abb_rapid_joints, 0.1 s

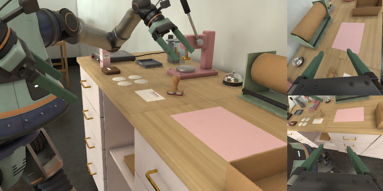R joints 43 60 -14 142 -78 79 23, 316 -119 1069, 24 70 -67, 78 -55 -30, 80. L joints 16 69 12 129 -111 82 9, 455 343 1061, 72 -14 -68, -35 -92 -19, 80. Torso joints 320. Camera 658 -540 1239, -34 87 -35, 93 37 1
T_ROB_R: MoveAbsJ [42.7,59.8,-14.1,141.6,-78.0,79.2,23.3], vmax, fine, tool0;
T_ROB_R: g_MoveTo 80.0;
T_ROB_L: MoveAbsJ [16.0,68.6,11.7,128.6,-110.6,81.8,9.1], vmax, fine, tool0;
T_ROB_L: g_MoveTo 80.0;
Set_torso [319.5];

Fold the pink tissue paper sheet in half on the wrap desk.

T_ROB_R: MoveAbsJ [44.0,61.6,-16.0,141.3,-77.0,77.5,49.8], vmax, fine, tool0;
T_ROB_L: MoveAbsJ [29.1,65.7,-5.4,118.7,-111.5,79.9,2.6], vmax, fine, tool0;
